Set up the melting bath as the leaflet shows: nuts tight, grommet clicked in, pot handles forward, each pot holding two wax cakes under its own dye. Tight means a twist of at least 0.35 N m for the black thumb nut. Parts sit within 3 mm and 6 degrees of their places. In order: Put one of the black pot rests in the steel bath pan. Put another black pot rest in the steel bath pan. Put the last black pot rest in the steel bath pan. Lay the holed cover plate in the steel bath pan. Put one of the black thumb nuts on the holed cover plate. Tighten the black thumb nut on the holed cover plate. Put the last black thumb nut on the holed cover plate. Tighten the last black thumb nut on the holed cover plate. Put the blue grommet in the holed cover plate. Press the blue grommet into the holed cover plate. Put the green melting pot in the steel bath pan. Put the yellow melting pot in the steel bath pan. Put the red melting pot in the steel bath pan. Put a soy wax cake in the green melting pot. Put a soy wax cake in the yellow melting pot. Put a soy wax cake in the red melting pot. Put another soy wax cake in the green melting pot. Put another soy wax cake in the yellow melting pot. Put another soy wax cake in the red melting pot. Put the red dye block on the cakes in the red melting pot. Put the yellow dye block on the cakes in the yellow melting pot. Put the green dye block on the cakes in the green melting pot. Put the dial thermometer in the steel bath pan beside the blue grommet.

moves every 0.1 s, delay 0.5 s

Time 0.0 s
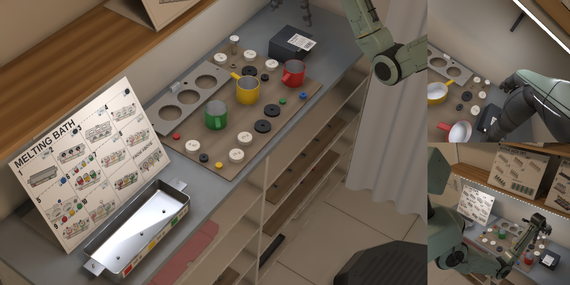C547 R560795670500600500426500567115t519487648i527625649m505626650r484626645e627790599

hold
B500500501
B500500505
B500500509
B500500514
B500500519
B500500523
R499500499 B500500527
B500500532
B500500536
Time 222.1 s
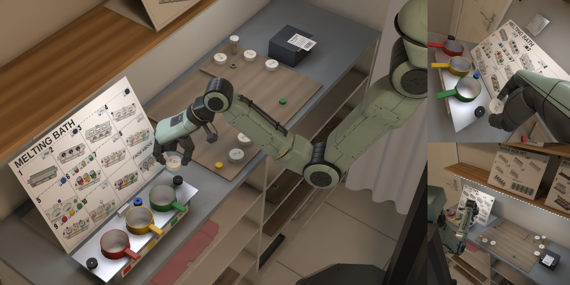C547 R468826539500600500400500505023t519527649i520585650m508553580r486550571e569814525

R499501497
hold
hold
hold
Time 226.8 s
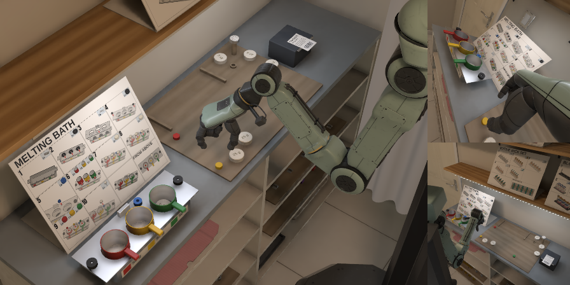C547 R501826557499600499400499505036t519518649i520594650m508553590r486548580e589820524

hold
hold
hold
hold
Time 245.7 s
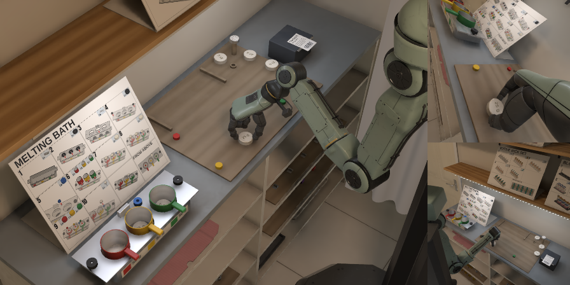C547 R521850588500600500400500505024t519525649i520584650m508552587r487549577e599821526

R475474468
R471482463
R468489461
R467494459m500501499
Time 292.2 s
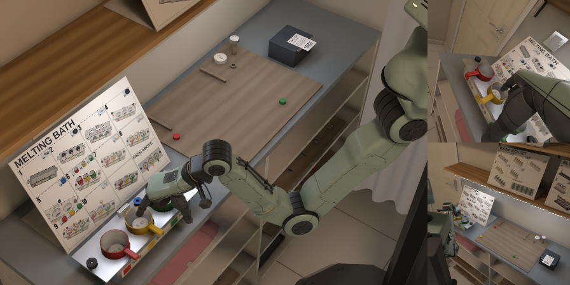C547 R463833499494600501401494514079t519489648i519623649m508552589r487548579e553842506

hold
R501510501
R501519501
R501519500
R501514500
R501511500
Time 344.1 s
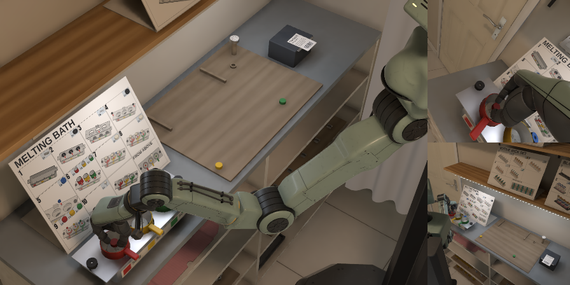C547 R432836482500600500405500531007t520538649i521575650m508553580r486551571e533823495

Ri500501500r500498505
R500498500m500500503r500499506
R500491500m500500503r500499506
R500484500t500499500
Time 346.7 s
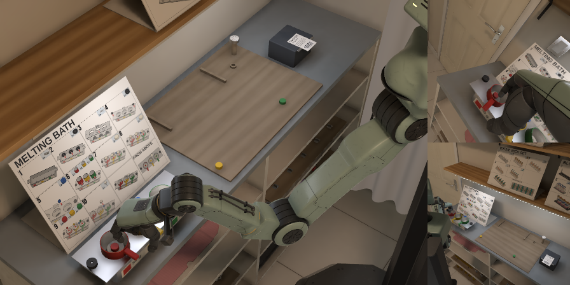C547 R447831476495600502405494531044t519513649i519599650m507553589r486548580e541831491

Rt500490499i500509499
hold
R500501500i501503499
R500506500
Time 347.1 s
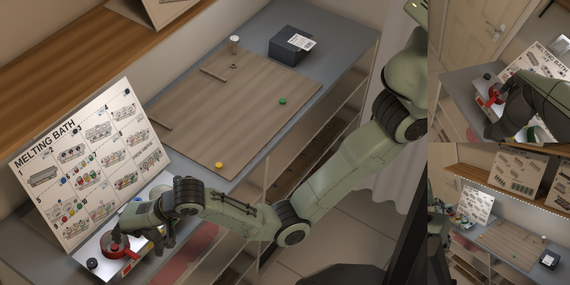C547 R448833476495600502405495531065t519499649i519614650m507553589r486548580e543832491

R500512500
R500512500
R500509501
R500507501
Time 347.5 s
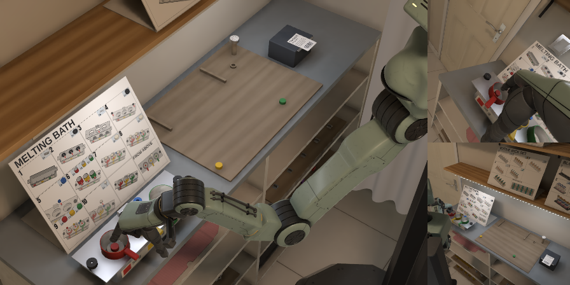C547 R448833476495600502405495531082t519488648i519623649m507553589r486548580e543832491

R500506501
R500504502
R501501504
R501494504i499504499
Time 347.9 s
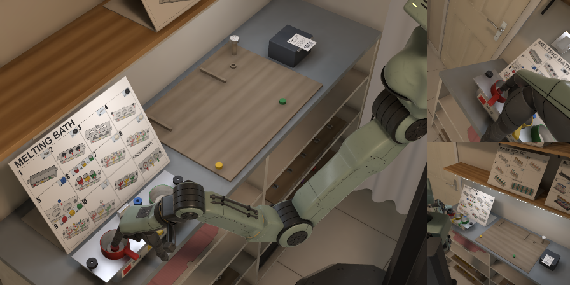C547 R448837476495600502405495531081t519487648i520622649m507553589r486548580e545834492

R499486502i499504498
R494476502i499503499
R488472503500500499500
R476481506499500497500i500499501
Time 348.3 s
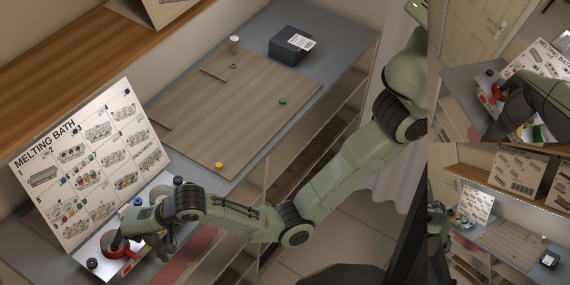C547 R448838476494600502405494531081t519487648i520622649m507553589r486548580e546835493

R466494510499500496500
R467500510
R475500507499500499500
R487499503
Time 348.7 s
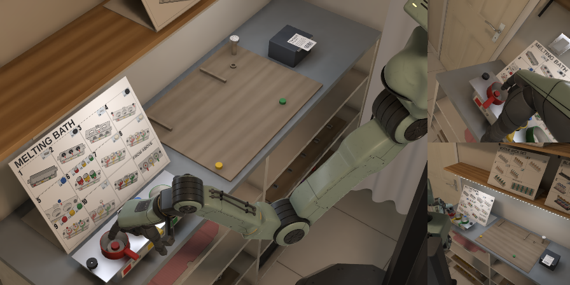C547 R446831478495600502405495531083t519487648i519626648m507553589r486548580e543832492

hold
R500500500
hold
hold
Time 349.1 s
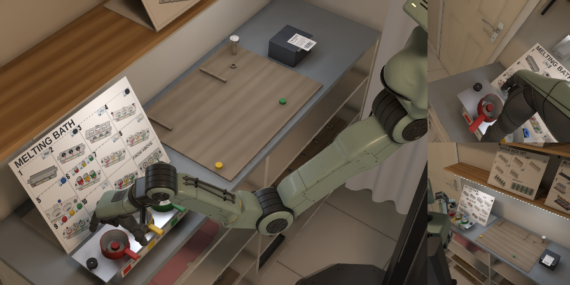C547 R434828482500600501405500531082t519487648i519625648m507553589r486548580e532822494

hold
hold
hold
hold
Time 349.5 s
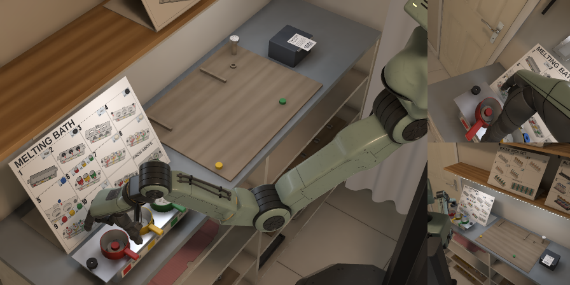C547 R432828482500600500405500531082t519487648i519625648m507553589r486548580e530820494

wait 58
R500501500
Re501498500
Re502496501
Re504494501
Re505493501
Re506492502
Re506490502
Re507489502
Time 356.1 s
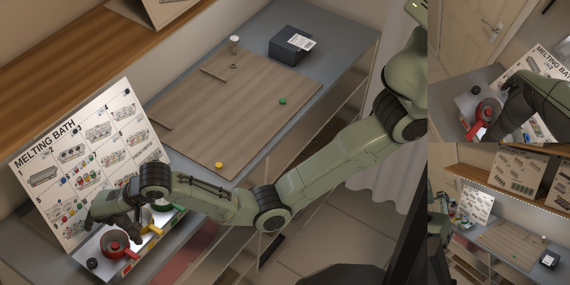C547 R432828482500600500405500531082t519487648i519625648m507553589r486548580e530820494

Re507488502
Re507488502
Re507487502
Re507487502
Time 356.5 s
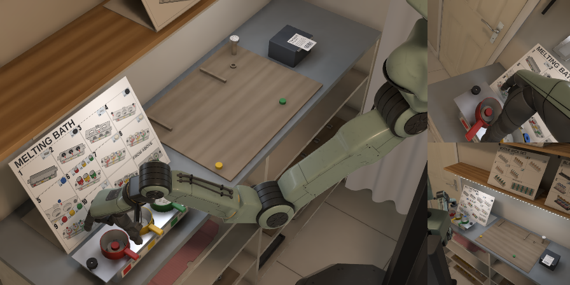C547 R432828482500600500405500531082t519487648i519625648m507553589r486548580e532817495

Re506488502
Re505490501
Re504491501
R500499500e503492501
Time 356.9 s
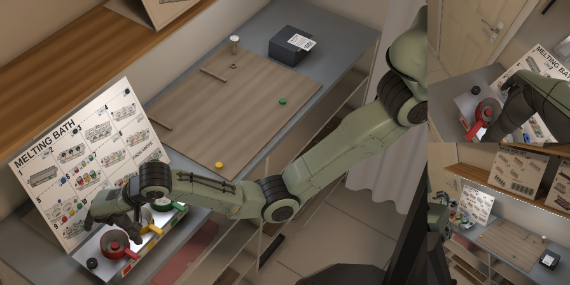C547 R432828482500600500405500531082t519487648i519625648m507553589r486548580e535811496

Re502494501
hold
hold
hold
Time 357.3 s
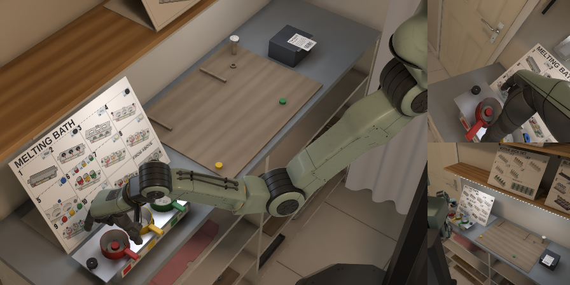C547 R432828482500600500405500531082t519487648i519625648m507553589r486548580e538806496

hold
hold
hold
hold
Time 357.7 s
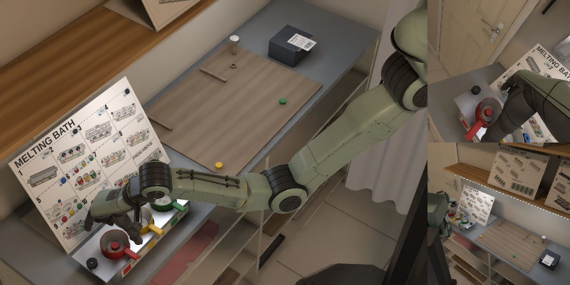C547 R432828482500600500405500531082t519487648i519625648m507553589r486548580e539804497

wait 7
R509500511t500506501i500493501
R519500522t500510501i500489501
R527500533t500512501i500488501
R532499539t500511500i500489500
R535500541t500511500i500490500
R535501541t500511500i500489500
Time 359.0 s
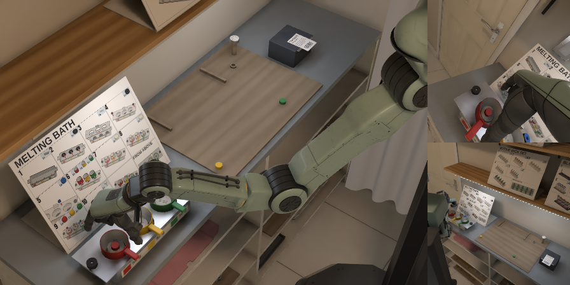C547 R432828482500600500405500531082t519488648i519624648m507553589r486548580e539804497

R534501541t500511500i500489500
R534500541t500511500i500489500
R535500541t500510500i500489500
R535501541t500510500i500489500
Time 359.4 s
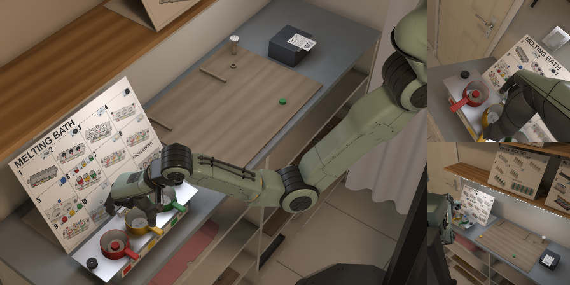C547 R445828497499600500405499531060t519502649i520609650m507553589r486548580e548812503

R535501542t500509500i500489500
R534500542t500510500i500496500
R534500541t500508500i500496500
R534501541t500503500i500496500
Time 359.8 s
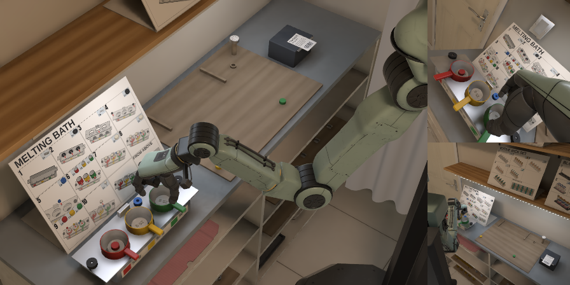C547 R460828514499600500405499531040t519515649i520595650m507553589r486548580e560820511

R534502541t501499500i499500500
R534502540t500504499i500496499m500500499r500500499
R533504539t500501500i500499500m500500501r500500501
R531507537t500502500i500498500m501500500r501500500
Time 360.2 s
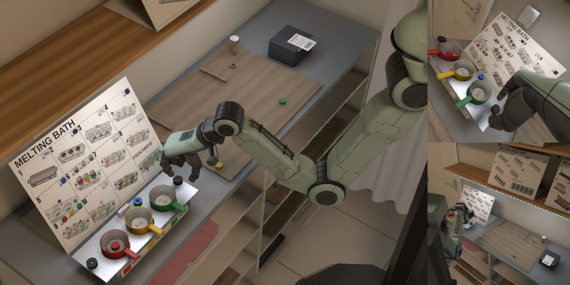C547 R476828532499600500405499531024t519526649i520586650m507553589r486548580e571825518

R523511528t501504499i501495499m500500499r500500498
R514512518t500501500i500499500m500500501r500500499
R507508508t500501500i500499500m500500501
Rt500504500i500498500m500500499r500500499
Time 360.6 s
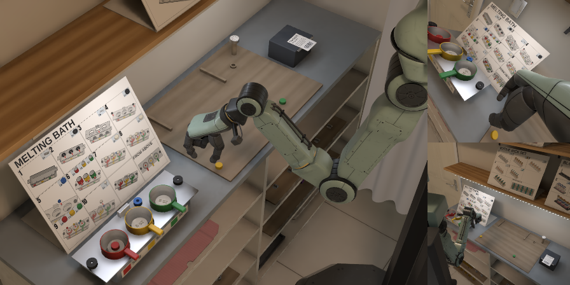C547 R491829550499600500405499531019t519530649i520583649m508553589r486548579e582828522

Rt500499500i500501500m500500501r500500501
hold
Rm500500501
hold
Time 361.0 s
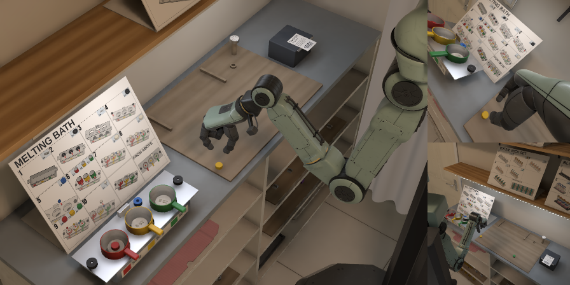C547 R500833560499600500405500531015t520532648i521581649m508552589r487548578e589830524

hold
R500512500
R500525500
R500532500
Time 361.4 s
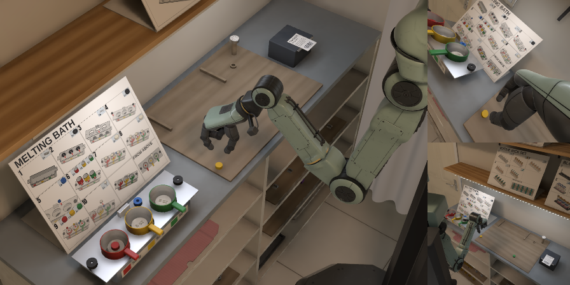C547 R501833560500600500405500531017t519531648i521582650m508552590r487548579e590830523

R500533500
R500528500
R500519500
R500509500
hold
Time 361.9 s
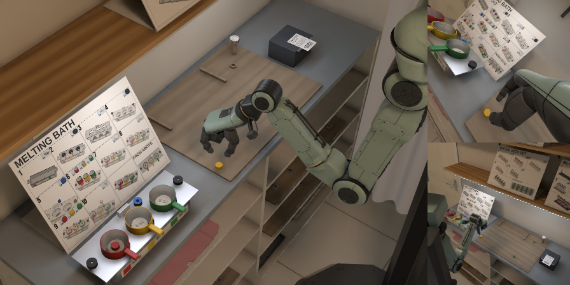C547 R501839560500600500405500531017t519531648i521582650m508553590r487548579e593830522

Rt500501500i499501500
Rt500505500i500497500m500500499r500500499
Rt501509499i501493499m500499496r500500496
Rt501510498i501491498
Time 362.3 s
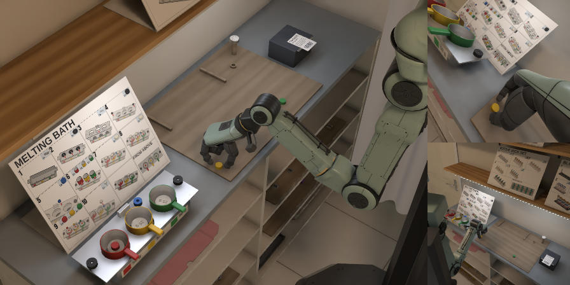C547 R500850561500600500405500531017t519531648i521582650m508553590r487548579e598831519

R500499500t501509498i501492498m500500496r500500496
R500488499t500506499m500500496r500500497
R499475498m500500496r500500497
R495466495500499500500t500505499i500496500m500500496r500500497
R490462490500498499500i500495500m500500496r500501497
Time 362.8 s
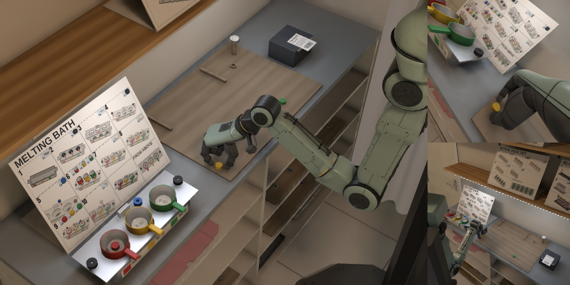C547 R501851560500600500405500531013t520534648i521579649m508552588r487548578e599831519

R484464483500497499500t501506499i501494499m500500496r500501497
R479469476500496500500i501493498m500500496r500501497
R474477470500495500500t500507498i501493498m500501497r500501497
R471484467499494500500
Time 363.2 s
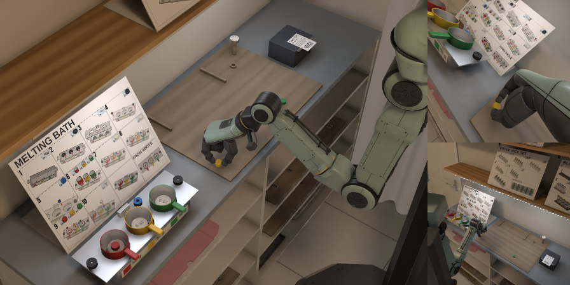C547 R500846560499600500405499531005t520539648i521575648m508552583r487549574e597831520

R469490464499494500500t501508498m500502499r500502499
R468494463500494500500
R467497463500494500500i501493498
R467499462499493500500
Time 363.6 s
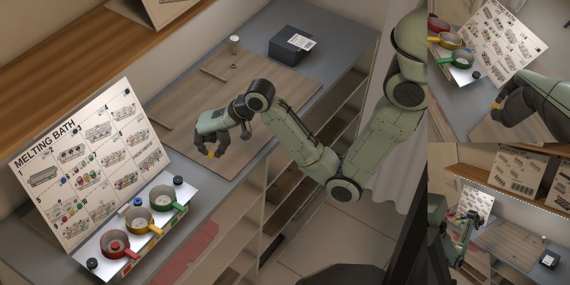C547 R494830553500600500404499527005t520540648i521574649m508552578r487550570e585829523

R467500462499493501500
R466500462500494501500
R467500462500494501500
R467501462499494501500
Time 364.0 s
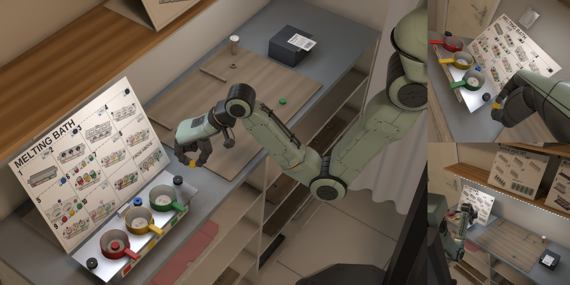C547 R480825538500600501402500518005t520540648i521574649m508554576r487551568e573825522

R468503464499494501500
R470504466500494501500
R477506474500495501500
R484507482499497502500
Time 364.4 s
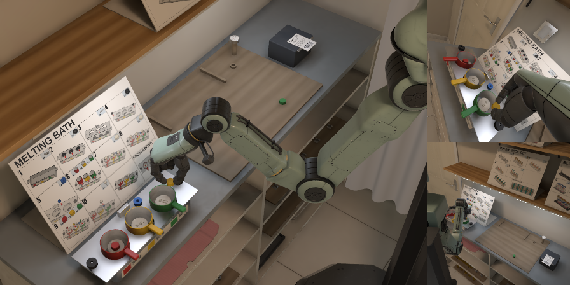C547 R465825521501600501400501508005t520540648i521574649m508554576r487552568e562821518

R492504492
R498501499
hold
hold
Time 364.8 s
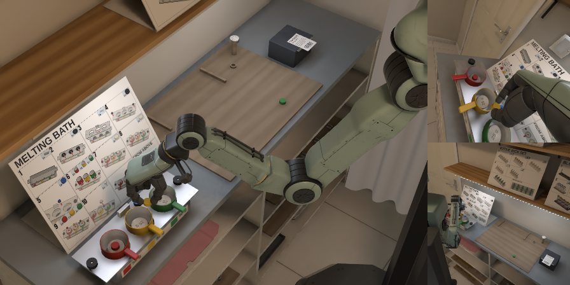C547 R451826505501600501400501499005t520540648i521574649m508554576r487552568e552815512

hold
hold
hold
R501509500
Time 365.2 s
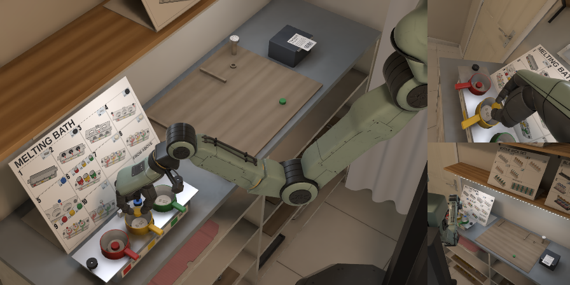C547 R446828501500600500400500496005t520540648i521574649m508554576r487552568e550814511

R501517500
R501518500
R500514500
hold
R500502500
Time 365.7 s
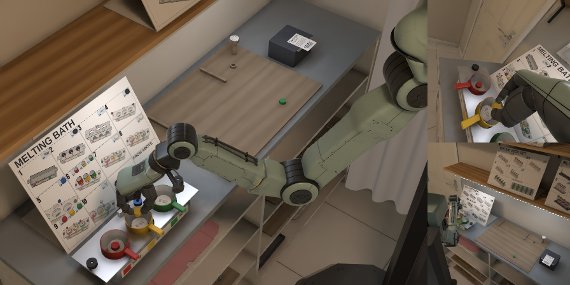C547 R446828501500600500400500496005t520540648i521574649m508554576r487552568e550814511

hold
hold
Rt501505499i501494499
Rt500502500i500498500
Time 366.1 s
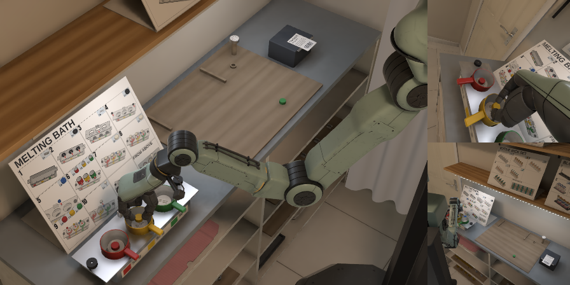C547 R446835501500600500400500496005t520540648i521574649m508554576r487552568e553816511

Rt500499500i500501500
hold
Rt500499500
Ri500501500
R500498501
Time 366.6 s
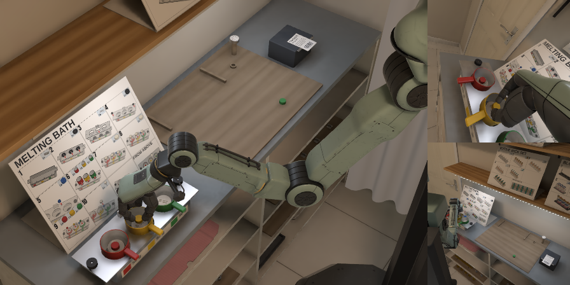C547 R446836501500600500400500496005t520540648i521574649m508554576r487552568e554816511

R500492501
R500485500t500499500m500500501r500499501
R500482500t500497500m500498505r500498506
R501485500t500496500i499501500m500496507
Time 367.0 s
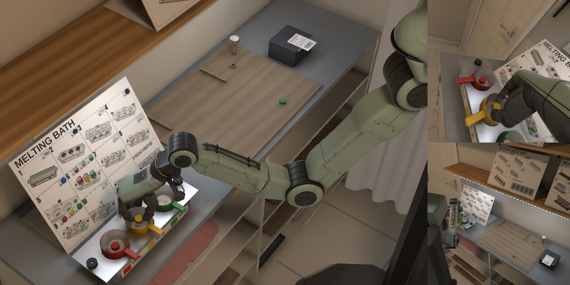C547 R446836501500600500400500496008t520538648i521576649m508554576r487552568e554816511

R500492500m500500506r500499507
Ri499501500m500500504r500499506
Rm500500503r500499505
Rm500500503
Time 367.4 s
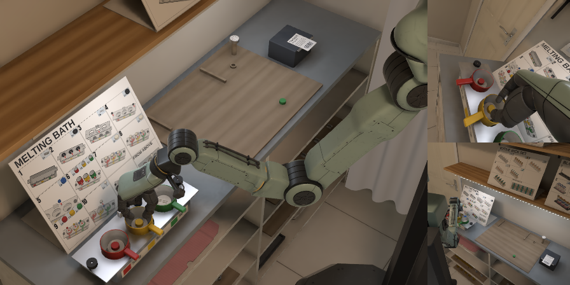C547 R446832501499600500400499496009t519538648i521577649m508554576r487552568e552816511

Rr500500502
Rm499500503r500500501
Rm499500503
hold
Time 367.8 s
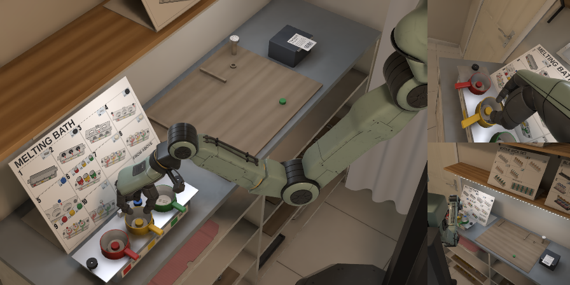C547 R446828501499600500400499496012t519534648i520578650m508552583r487549576e551815511

Rm500501502
Rm500501502
R502499501t500497500i499503500
R508495509500501500500
R515492519500502500500i500503500
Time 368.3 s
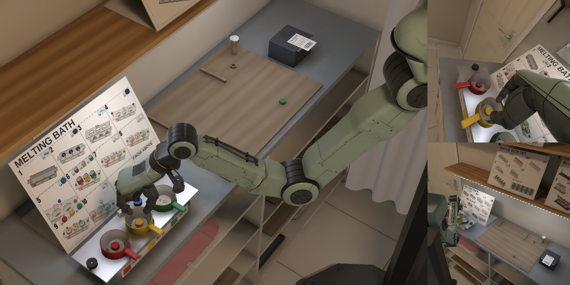C547 R446828501500600500400500496012t519534648i520578650m508552588r487549580e551815511

R523494529500502500500t500498500
R529497536500503499500
R531498539500504499500
R531499540500504499500
R532500540500504499500
